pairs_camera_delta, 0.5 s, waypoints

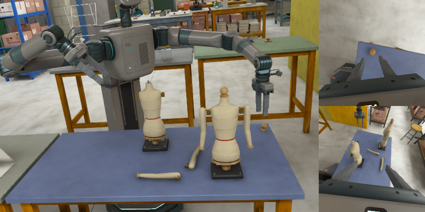R -241 -124 1312, 74 63 23, -2 36 -93, 108. L 531 29 1597, 10 93 36, 23 33 -91, 54. Base. Camera 759, -10 -93 -36

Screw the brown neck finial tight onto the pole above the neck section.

R: position x=+0 y=+0 z=+0 rotation rx=-0.1 ry=-0.1 rz=-0.2 | L: position x=+21 y=+79 z=+29 rotation rx=-0.4 ry=-0.8 rz=-0.4 | base forward=+0 left=+0 turn_left=+0.0
